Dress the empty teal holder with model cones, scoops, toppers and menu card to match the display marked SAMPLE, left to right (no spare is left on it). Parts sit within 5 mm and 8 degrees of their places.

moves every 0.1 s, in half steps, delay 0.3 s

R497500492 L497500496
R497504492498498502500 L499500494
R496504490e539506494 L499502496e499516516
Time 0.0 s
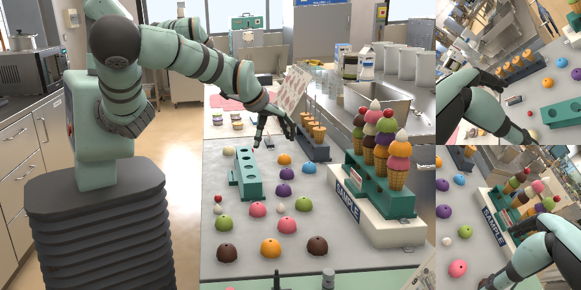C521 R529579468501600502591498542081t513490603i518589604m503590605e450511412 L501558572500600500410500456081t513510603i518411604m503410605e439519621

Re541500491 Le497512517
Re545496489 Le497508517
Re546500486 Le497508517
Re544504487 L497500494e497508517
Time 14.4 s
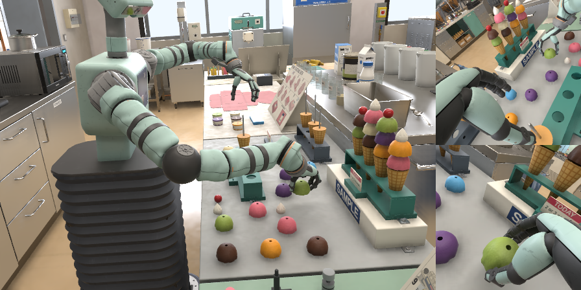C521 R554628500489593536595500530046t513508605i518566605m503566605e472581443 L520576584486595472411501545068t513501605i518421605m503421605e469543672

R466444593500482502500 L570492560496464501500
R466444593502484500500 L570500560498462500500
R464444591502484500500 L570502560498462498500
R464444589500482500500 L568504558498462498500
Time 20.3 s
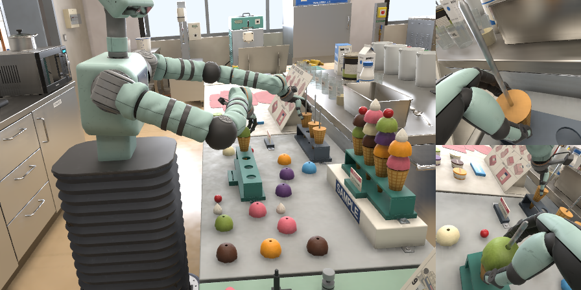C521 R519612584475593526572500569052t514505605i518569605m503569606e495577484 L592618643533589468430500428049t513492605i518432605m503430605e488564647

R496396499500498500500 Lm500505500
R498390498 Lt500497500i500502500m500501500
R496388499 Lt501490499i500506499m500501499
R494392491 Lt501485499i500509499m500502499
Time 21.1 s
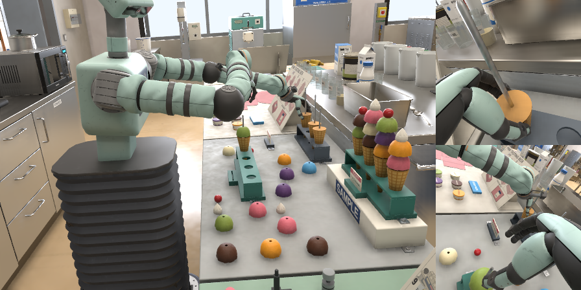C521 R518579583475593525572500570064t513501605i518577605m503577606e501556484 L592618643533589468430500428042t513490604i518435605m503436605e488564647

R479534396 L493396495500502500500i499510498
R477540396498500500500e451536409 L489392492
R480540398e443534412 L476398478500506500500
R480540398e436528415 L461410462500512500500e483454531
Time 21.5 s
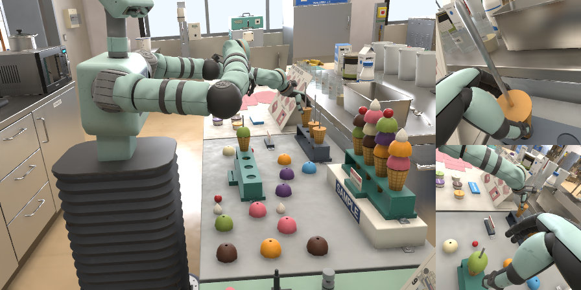C521 R516573566475593526571500570064t513501605i518577605m503577606e497552467 L592610643533589469430500428041t513490605i518436606m504436605e488560650

R480540398 L444438444500516500500e475464536
R480540398498498500500 L432464430500520502500e471478535
R480542398 L427484425498524502500e473488531
R480542400 L425494423498524502500
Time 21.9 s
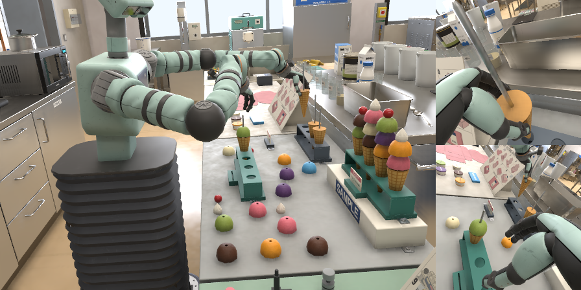C521 R512581544476594526572499570064t513501605i518577605m503577606e485559447 L588589639531589467427501432041t513490604i518436605m504437605e484549657

R480542400 L425498423500524502500
R480540398 L424498421500524502500
R480540398 L424498421498524502500
R480540398 L424498421498524502500
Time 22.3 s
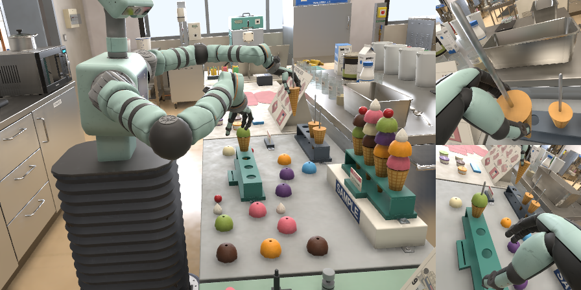C521 R508590522476594525571499570064t513501605i518577605m503577606e466561431 L573584623526589463417501444041t513490604i518436605m504437605e478545665

R480540400498498500500 L425500423500522502500
R478540400 L425500423500522502500
R478540400 L425500423498524502500
R480538400 L424498421498524502500
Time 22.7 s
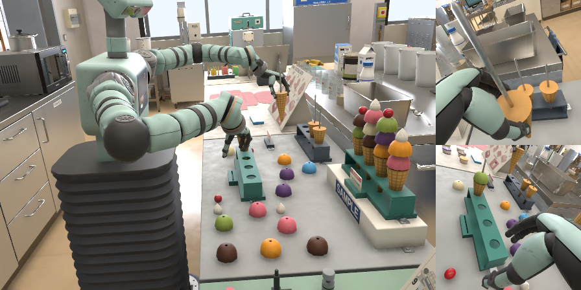C521 R504599500476594525571499570064t513501605i518577605m503577606e446555421 L557584605519590460409501459041t513490604i518436605m504437605e475545668

R480538400498500500500 L424498421500524502500
R478540398 L424500421500524502500
R478540398 L425502423500524502500e526500472
R478542400 L427510425500522502500e529504467
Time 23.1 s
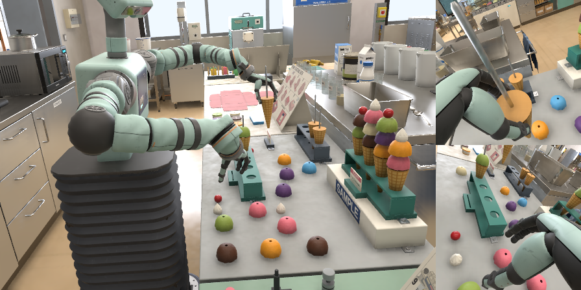C521 R501608478476594525570499571064t513501605i518577605m503577606e433549418 L541584588512590458403501475041t513490604i518436605m504437605e476545666

R479548406 L437534437500518502500
R481556418498498500500 L450554451500516500500
R487562447 L469554473
R492560477 L487540492498504500500
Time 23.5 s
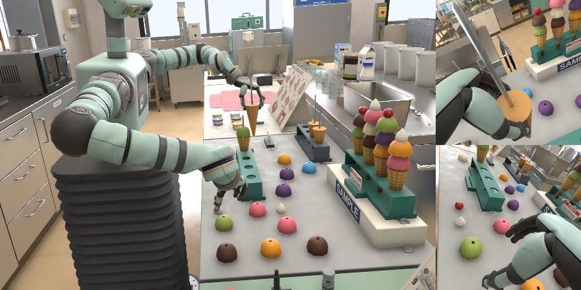C521 R497617456476594525570499571064t513501605i518577605m503577606e426550417 L525586571504590457400501491041t513490604i518436605m504437605e482545660

R495536495 L496520501
L498504502
hold
hold
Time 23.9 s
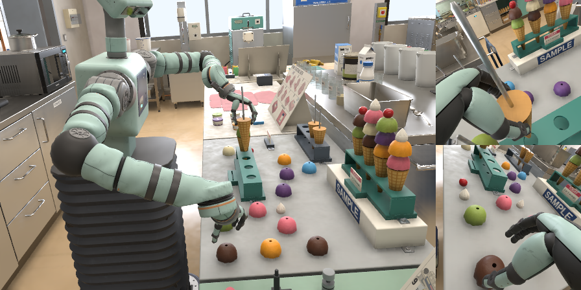C521 R495630443476594525570499572064t513501605i518577605m503577606e424561418 L518597563501590457400501499041t513490604i518436605m504437605e484554656

hold
hold
L499498504
R499496504 L499498506
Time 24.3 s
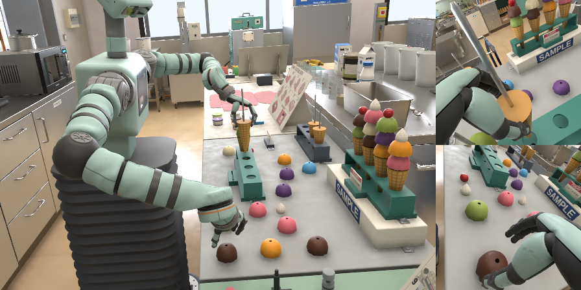C521 R495631443476594524570500572064t513501605i518577605m503577606e425562418 L518598563501590457400500499041t513490604i518436605m504437605e484555656

L499498506
L499496504
R498498502
hold
L498504500
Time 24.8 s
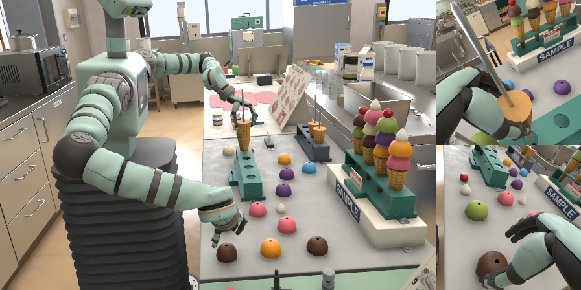C521 R495631443475594524570500572064t513501605i518577605m503577606e425562418 L518598564501590457400500499041t513490604i518436605m504437605e484555657

L500528500500500502500
L502550500503500504500
L502558500
L500558500
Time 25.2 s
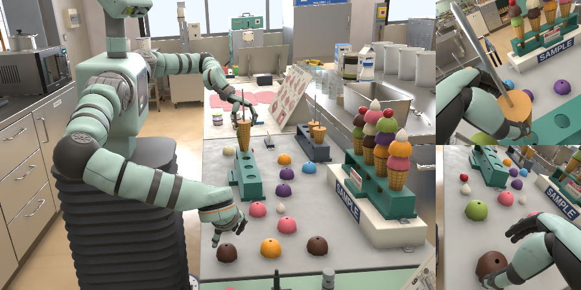C521 R495632443476594524570500572064t513501605i518577605m503577606e425562418 L518598564501590457400500499041t513490604i518436605m504437605e484555657

L498550502
L496540503
L496528503
L496516503e500506498
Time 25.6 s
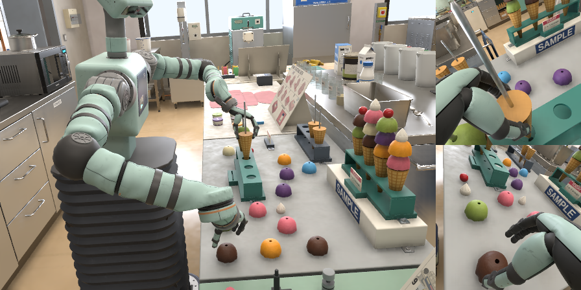C521 R495632443475594524570500572064t513501605i518577605m503577606e425562418 L519611563499591458400498499041t513490604i518436605m504437605e483564655

hold
hold
R498522502t500499500i500499500m500499500 L498498500500496500500t501486499i500508499m500504499
R498546502t500503500i500495500m500495500 L498498500500492500500t500494500i500504500m500502500
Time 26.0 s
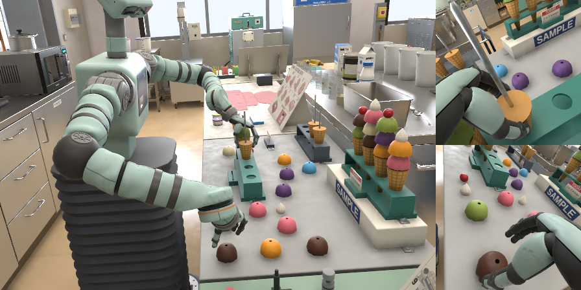C521 R495632443476594524570500572064t513501605i518577605m503577606e425562418 L519618564499591458400499499041t513490604i518436605m504437605e482569655

R498548502498500498500 Lt500501500i500499500m500499500
R498540502i500495500m500495500 Lt500501500
R498522502t500503500i500495500m500495500 Lt500501500i500498500m500498500
R498504502t500503500i500495500m500495500 Lt500502500i500498500m500498500
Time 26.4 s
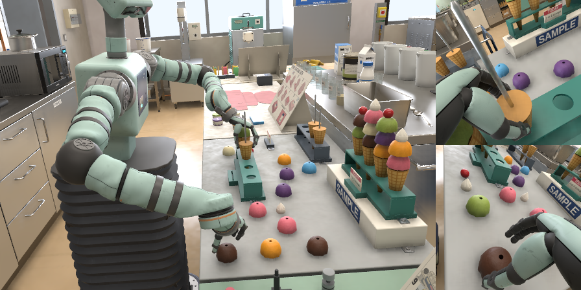C521 R495637443475594524570500572062t513501605i518576605m503576606e425567419 L519618563500591458400499496042t513490605i518436605m504437605e483569654

Ri500495500m500495500 Lt500504500i500496500m500496500
R498496500500500500500t500503500i500495500m500495500 L498498502t500508500i500490500m500489500
Rt500503500i500495500m500494500 L498498502500502500500t500509500i500488500m500487500
Rt500499500i500499500m500499500 Lt500505500
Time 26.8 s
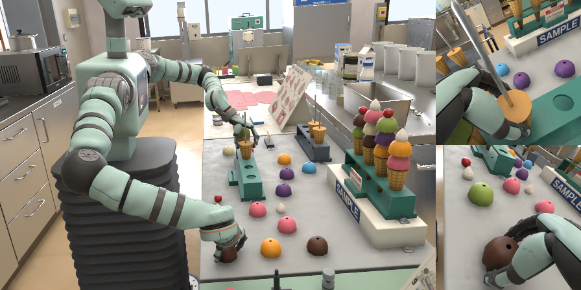C521 R495643443476594523570500572052t513505605i518569605m504569606e426571420 L519618563501591458400499496046t513492605i518434606m504434605e483569654

Rt500505500i500497500m500499499
Rt500512499i500495499m500498498 L498490502
Rt500515499i499492499m500496499 L498452502
L498412502
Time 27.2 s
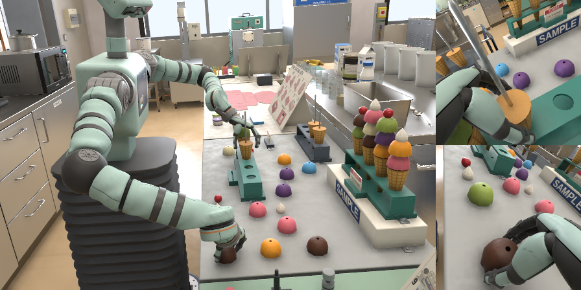C521 R495643443476594524570500572048t513505605i518565605m504565606e426571420 L519619564500591458400499496066t513501605i518422606m504422606e483569654

Rt501514499i499490499m500493499 L498392500
R498490502 L498388500e512418502
R499460504 L498386500
R500428510 L500386502
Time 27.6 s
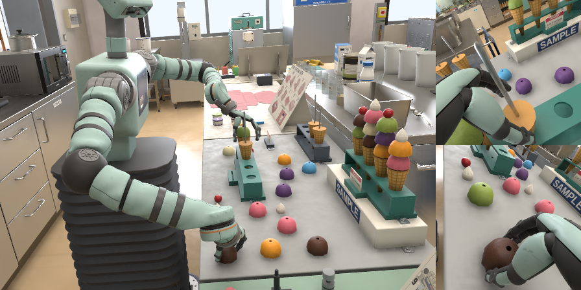C521 R495643443476594523570500572046t513507605i518565605m503566605e426571420 L519609564500591458400499496068t513501605i518421606m504421605e484563655

R505414532 L508390509
R513416555 L521396517500498500500
R518430576 L546420531500490500500
R523442590 L572450545502484500500
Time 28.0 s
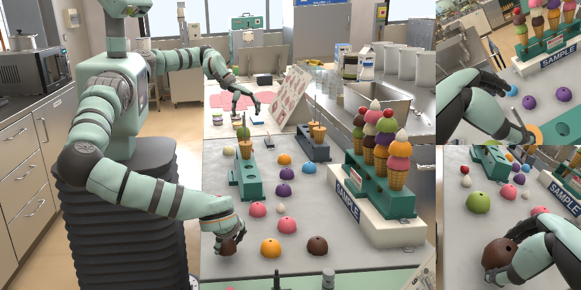C521 R495635444476594523570500571045t513507605i517565606m503565605e425565419 L519585563500591458400499496068t513501605i518421606m504421605e486545656

R525448593 L588476553504482499500
R525452595 L590494556504482499500
R523452595 L592502558504482499500
R523450595 L592504558504480499500
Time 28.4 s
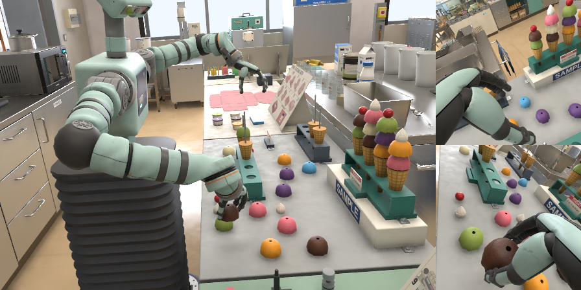C521 R499620459476594523570501572045t513507605i517565606m503565605e428556417 L529568570503591459401499490068t513501605i518421606m504421605e483535657

R523450595 L590504556504480497500
R523450595t499515498 L590504556504480497500
R525450595 L592506558504480497500
R525450595 L592506558504480497500
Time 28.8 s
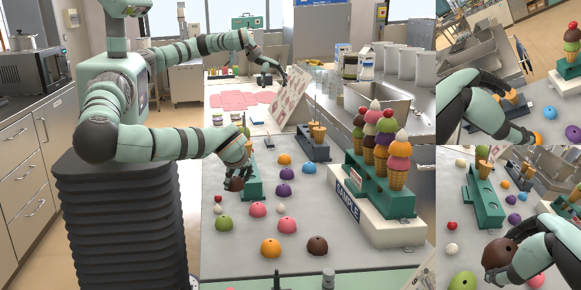C521 R504611479475594523570501572045t513507605i517565606m503565605e437555418 L550568582507592462403498476068t513501605i518421606m504421605e484536656

R523452595 L592508556504480499500
R523452595 L590514554504480499500
R523450595 L583534551504482497500
R523450595 L570558543504484497500
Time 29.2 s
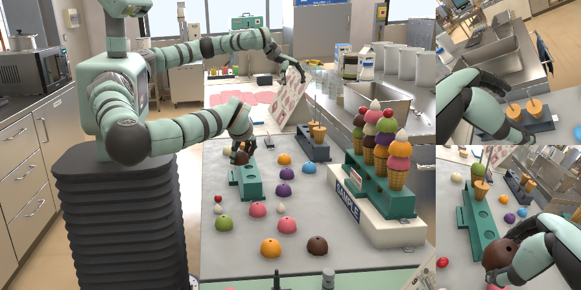C521 R510600500475594523570501572045t512507604i517564606m503565605e451559423 L571569595512593465407498463068t513501605i518421606m504421605e488539651

R523450595 L548582531504488497500
R523450594t501515499 L525600518
R523450594 L509608509
R523450595 L501606504
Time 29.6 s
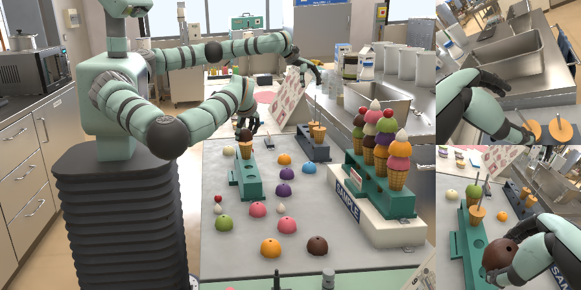C521 R515590521475594523570501572045t512507604i517564606m503565605e469560433 L589576606515594469413498451068t513501605i518421606m504421605e494543640

R523452595 L496584501e502538486
R523458590 L494558499
R516482572 L496528501
R510504549
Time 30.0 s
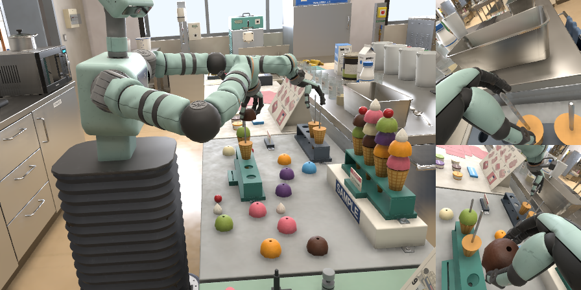C521 R520580541475594523570501572045t512507604i517564606m503565605e486556448 L593599609517594470414499449068t513501605i518421606m504421605e495554636

R504508524 L493498497
hold
hold
hold
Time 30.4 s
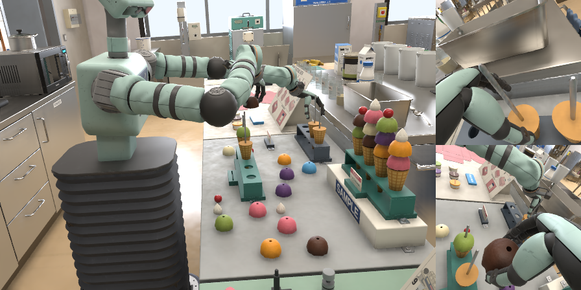C521 R524577557475594523570501572045t512507604i517564606m503565605e495554463 L593607609517594470414499449068t513501605i518421606m504421605e495558635

hold
hold
Rt502515499i500491498m500495499
L495496497
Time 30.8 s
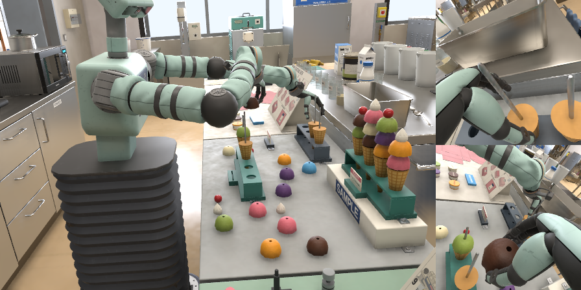C521 R524577558476594523570500572045t512507604i517564606m503565605e495555463 L593607608517594470414500449068t513501605i518421606m504421605e495558636

hold
hold
L496496501
hold
R489502510
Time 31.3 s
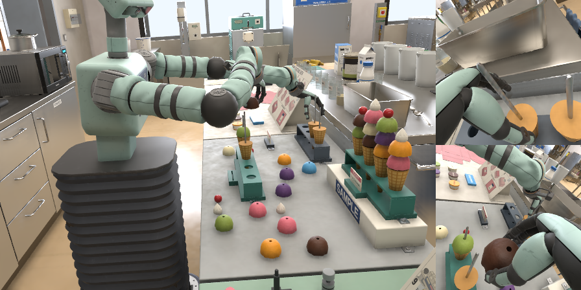C521 R525577558476594523570500572045t513507604i518564605m503565605e495555463 L593607608517594470414500449068t513501605i518421606m504421605e495558636

R474510526
R469514531
R476510524
R484508513
R492510503
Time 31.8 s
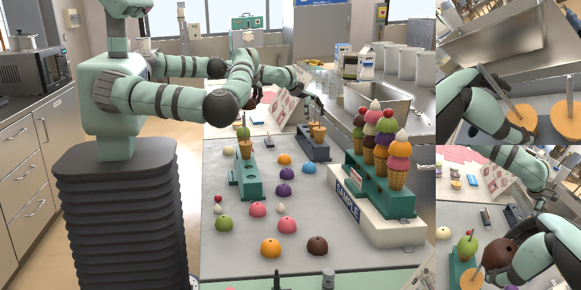C521 R521579562476594523570500572045t513507604i518564605m503565605e495555465 L593607608517594470414500449068t513501605i518421606m504421605e495558636

R498524500
R498542500
R498554500e492546503
R498558498e490550502
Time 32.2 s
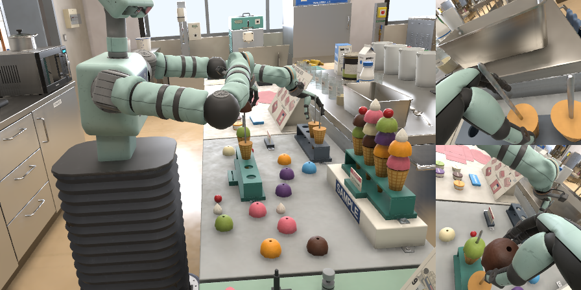C521 R519582564476594523570500572045t513507604i518564605m503565605e496557467 L593607608517594470414500449068t513501605i518421606m504421605e495558636

R498558498
R498558500
R498556500
R498550498
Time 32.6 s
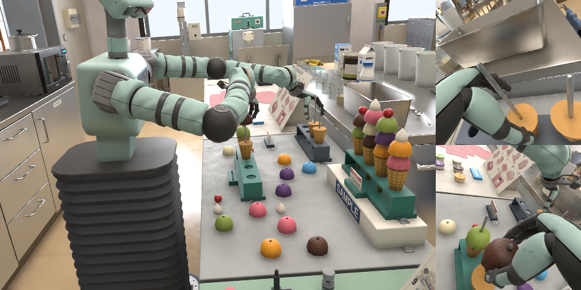C521 R519595564476594523570500572045t513507604i518564605m503565605e494565467 L593607608517594470414500449068t513501605i518421606m504421605e495558636

R498544498
R496536501
R496522501
R498506498
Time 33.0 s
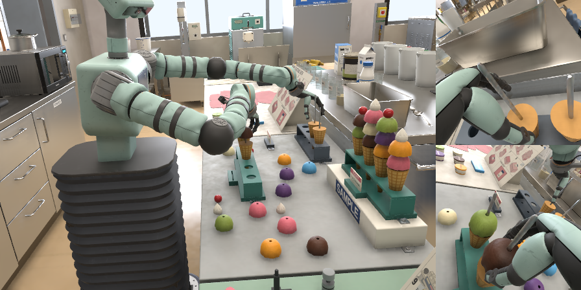C521 R519607564476594523570500572045t513507604i518564605m503565605e492574467 L593607608517594470414500449068t513501605i518421606m504421605e495558636

hold
hold
R498498500
R498498500500502500500t500508500i500496500m500497500 L496508499t500496500i500504500m500505500
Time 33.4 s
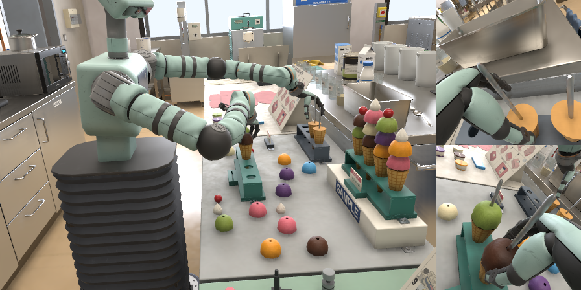C521 R519612564476594523570500572045t513507604i518564605m503565605e490577467 L593607608517594470414500449068t513501605i518421606m504421605e495558636

R498498498500506500500t501500500i500499500m500499500 L496532499
R498496498500506500500t500499500i500501500m500501500 L496544499502500500500t500496500i500504500m500505500
Rt500499500i500502500m500502500 L496542499t500496500i500504500m500505500
R498498500t500499500i500502500m500503500 L496530501t500496500i500504500m500505500
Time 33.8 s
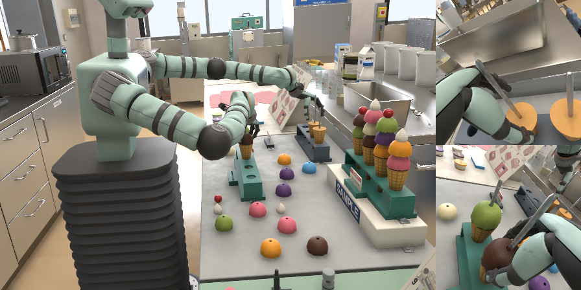C521 R519612564476594524571500571046t513506604i518565605m503565605e490577467 L593609608517594470414500449064t513499605i518423606m504423605e495558636

Rt500498500i500503500m500503500 L496512501t500496500i500504500m500505500
Rt500493500i500511500m500510500 Lt500496500i500505500m500505500
Rt500495500m500510500 Lt500496500i500505500m500505500
R498474498t500498500 Lt500496500i500505500m500505500
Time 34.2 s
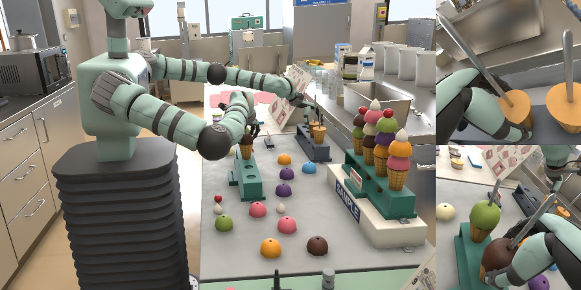C521 R519612564476594524572500569050t513504604i518567605m503568605e490577467 L593618608517594471414500449054t513494605i518428605m504429606e495563633

R498434498t500501500 L496496499t500496500i500505500m500505500
R498406500m501501500 Lt500501500i500505500m500506500
R496394501 Lt500497500i500502500m500501500
R496390501 Lt500490499i499504499m500501499
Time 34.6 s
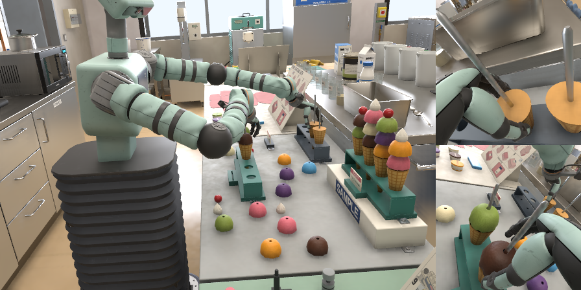C521 R519608564477594524572500569065t513500604i518577605m503577605e491576467 L593618608517594471414500449045t513491605i518433606m504435606e495563633

R498390498 Lt501484498i499506499m500502499
R501402482498502498500 Li499507498m500504498
R507420456497510496500 Lt501485498i500510498m500507498
R515454431495516497500
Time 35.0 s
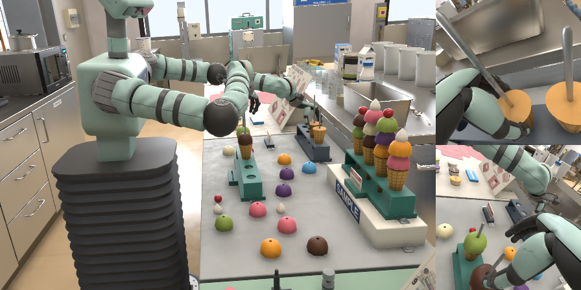C521 R519585564477594524572500569065t513501604i518577605m504578605e495562466 L593618608517594471414500449043t513490605i518435605m504436606e495563633

R519496414495520497500e468498442 Li500510499m500506499
R521528405493522497500 L496472499
R521540405493522497500 L496434499
R522540407493524495500 L496406499
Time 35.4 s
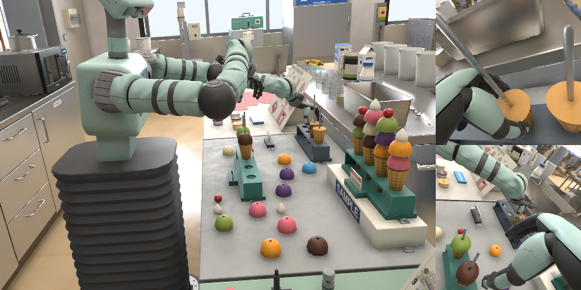C521 R522572553481595524578500563065t513501604i518577605m504578605e494549460 L593618608517594471414500449041t513489604i518435605m503436605e495563633

R522540407491524495500 L493392497
R520540408491522497500 L482394489500504500500e501446518
R520540408491522497500 L465404473500508500500
R522540409491524497500 L447424458500510500500
